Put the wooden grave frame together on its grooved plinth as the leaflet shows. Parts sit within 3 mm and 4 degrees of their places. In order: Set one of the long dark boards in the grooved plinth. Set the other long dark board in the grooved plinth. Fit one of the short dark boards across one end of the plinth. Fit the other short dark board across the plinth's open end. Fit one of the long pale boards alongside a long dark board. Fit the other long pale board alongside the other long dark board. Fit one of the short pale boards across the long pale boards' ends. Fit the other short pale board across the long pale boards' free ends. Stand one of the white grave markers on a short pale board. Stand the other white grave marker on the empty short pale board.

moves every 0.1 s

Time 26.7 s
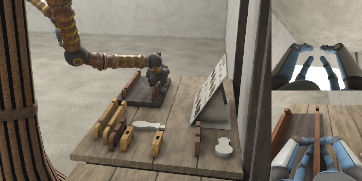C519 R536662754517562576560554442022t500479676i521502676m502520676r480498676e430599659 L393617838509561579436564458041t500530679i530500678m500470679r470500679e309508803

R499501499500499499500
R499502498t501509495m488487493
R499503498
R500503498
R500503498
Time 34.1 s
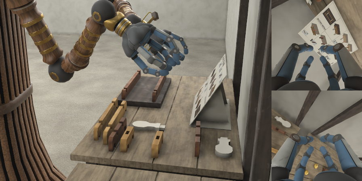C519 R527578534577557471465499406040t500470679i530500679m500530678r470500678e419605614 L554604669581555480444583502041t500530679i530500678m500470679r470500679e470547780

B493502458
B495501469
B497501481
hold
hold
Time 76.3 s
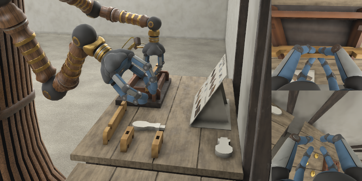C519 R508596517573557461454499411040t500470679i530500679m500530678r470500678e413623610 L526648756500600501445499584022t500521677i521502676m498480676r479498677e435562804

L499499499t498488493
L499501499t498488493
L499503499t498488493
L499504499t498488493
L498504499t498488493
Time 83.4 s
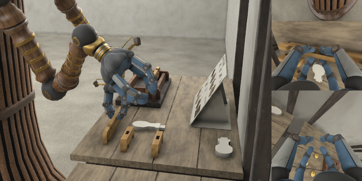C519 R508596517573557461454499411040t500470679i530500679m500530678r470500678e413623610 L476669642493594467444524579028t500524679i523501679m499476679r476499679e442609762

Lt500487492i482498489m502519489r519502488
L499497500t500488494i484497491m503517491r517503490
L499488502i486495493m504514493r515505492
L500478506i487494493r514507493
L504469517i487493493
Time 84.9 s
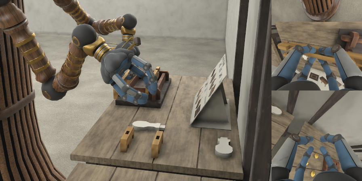C519 R508596517573557461454499411040t500470679i530500679m500530678r470500678e412623610 L488634690494594466444525579022t500522677i520503676m498480677r480497677e428585794

L507497553i487489492r515513491
L507497553501501500500
L508497553t499489493m509513492
L509498553
L509499553t499489494i487488493m510513493
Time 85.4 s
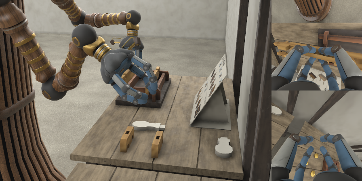C519 R508596517573557461454499411040t500470679i530500679m500530678r470500678e413623610 L493633720493594466445525580022t500522677i520503676m498480676r480498677e413576804

L509500553
L510502552501501500500
L512506551t499488494i486487492m511513493
L513509550
L513511547e502492504
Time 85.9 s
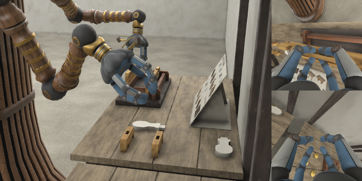C519 R508596517573557461454499411040t500470679i530500679m500530678r470500678e413623610 L501637749492594466446525581022t500521677i520502677m498480677r480497677e407571807

L511512540
L507513525
L502513511t499489494m512514492
L500507502
hold
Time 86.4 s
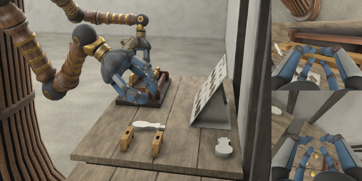C519 R508596517573557461454499411040t500470679i530500679m500530678r470500678e413623610 L505644762493594466446524580022t500521677i520502677m498480677r480497677e408571807

L498498499500500500500
Lt499489494m513514492r514513492
Lt499489494
Lt499489494
L499499499t499489494
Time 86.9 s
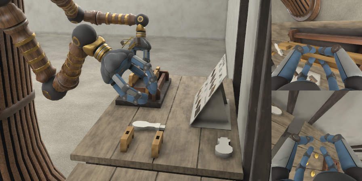C519 R508596517573557461454499411040t500470679i530500679m500530678r470500678e413623610 L505644762492594466446525580022t500521677i520502677m498479677r480497677e408571807

L498501499501499501500t499489494
L498502499t499489494
L498503499500499501500t499489494
L498504499t499488494
L499504499t499488494
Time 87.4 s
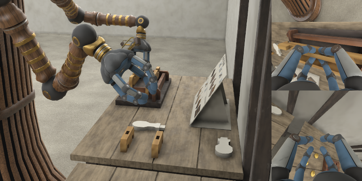C519 R508596517573557461454499411040t500470679i530500679m500530678r470500678e413623610 L504646762491594467444523580022t500521677i520502677m498479677r480497677e408572806

L499503499t499488494
L499503499t499488493
L499504499t499488493
L499504499t499488493
L499503500t499489494
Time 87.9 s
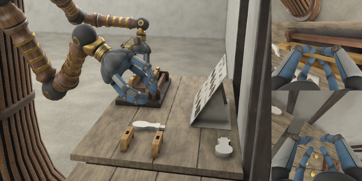C519 R508596517573557461454499411040t500470679i530500679m500530678r470500678e413623610 L505649762491594467444523580022t500521677i520502677m498479677r480497677e409573806

L499503500t499489493
L499504499t498488493
L499504499t498488493
L499503499t498488494
L499503499t498488494
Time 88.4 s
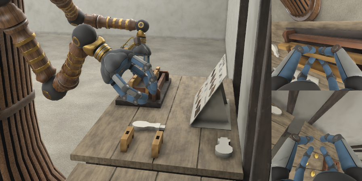C519 R508596517573557461454499411040t500470679i530500679m500530678r470500678e413623610 L505652762491594467444523580022t500521677i520502677m498479677r480497677e409575805

L499504499t498488494
L499504499t498488493
L499504500t498488493
L499503500t498488493
L499498499t498488493
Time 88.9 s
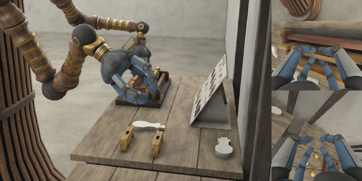C519 R508596517573557461454499411040t500470679i530500679m500530678r470500678e413623610 L505655762491594467444523580022t500521677i520502677m498479677r480497677e409576804

Lt498488493
Lt498488493
Lt498488493
Lt498488493
Lt498488493
Lt498489493i486490492m509514492r514510492
L498499500t499494497i494496497m504507497r507504497
L498498500t500500501i500499500m501500500r500500501
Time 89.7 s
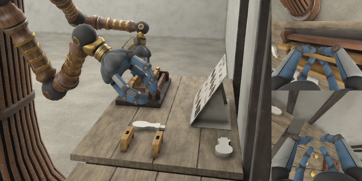C519 R508596517573557461454499411040t500470679i530500679m500530678r470500678e413623610 L505654762491594467444523580023t500522677i520503677m498479677r479497677e409576804

Lt500501500i501500500m500499500r499500500
Lt500502500i502499500m501498500r498501500
Lt500502499i502499499m501498499r498501499
Lt500503500i504499500m501497500r497502500
Lt500503500m501497500r497502500
Lt500502500r497501500
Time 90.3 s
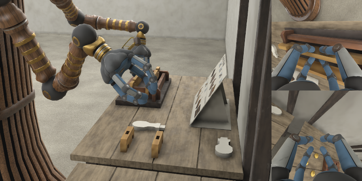C519 R508596517573557461454499411040t500470679i530500679m500530678r470500678e413623610 L505654762491594467444523580032t500527678i525502677m498475677r475498677e408576804

Lr499500500
R499499499
Lt500501501i502499501m501498501r498501501
R500498499 Lt500502501i503498501m502497501r497502501
R501497498499499499500 Lt500503501i504498501
R501496498 Li503499501m501497501r498501501
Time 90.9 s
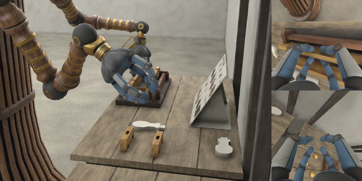C519 R508595517573556461454498411040t500470679i530500679m500530678r470500678e413623610 L504654762491594467444523580036t500528678i527501678m499472678r472499678e408576804

R501496498499499499500e502500496 Lr498501501
R502495498499498499500e502500495
R503495498499498499500e503499496
R504494498499498499500e503499496
R504493498499498498500e503500495 L499499499
